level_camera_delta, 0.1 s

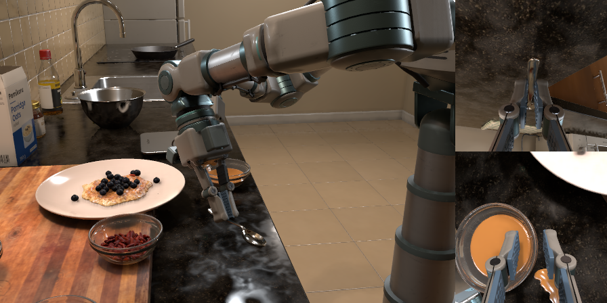R -51 345 930, -3 80 -60, -94 19 30, 25. L -5 328 649, 30 85 -44, 80 3 60, 6. Base. Camera 401, 0 33 94, 100 0 0

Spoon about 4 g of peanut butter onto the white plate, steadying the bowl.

R500506499500500500500 L490491511500482505494
